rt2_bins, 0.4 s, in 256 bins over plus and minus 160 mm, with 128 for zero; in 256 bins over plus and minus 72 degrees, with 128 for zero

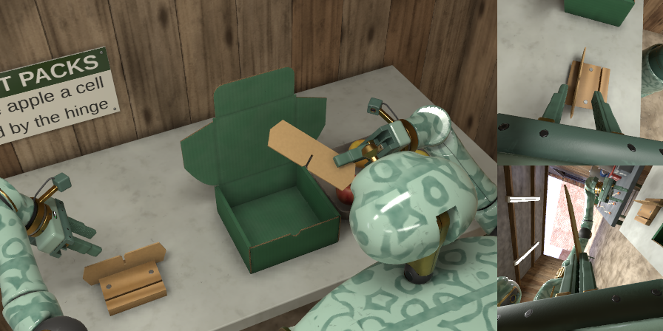R 451 -65 284, -9 100 4, 51 8 -85, 2. L 590 396 137, 1 -61 -79, -100 0 0, 38. Base. Camera -267 382 1070, 68 -26 -69, -39 -92 -4

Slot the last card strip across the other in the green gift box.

0 131 118 125 121 126 124 255 129 128 101 128 129 128 166 128 128 128
